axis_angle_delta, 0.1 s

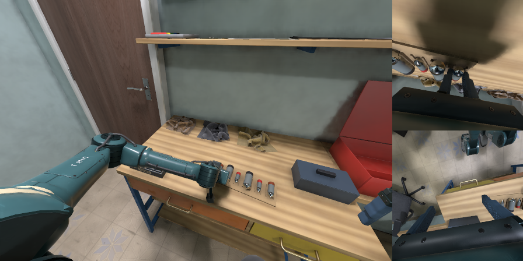R 362 -316 997, 0 0 -100, 0 100 0, 110. L 532 80 806, 71 -7 -70, 10 100 0, 23. Base. Head 20 34. Camera 112 30 1311, 77 28 -56, 34 -94 0

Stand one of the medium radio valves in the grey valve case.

right position: 0.0 0.0 0.0
left position: 0.0 0.0 0.0; gripper: 2.0
base: 0.0 0.0 0.0
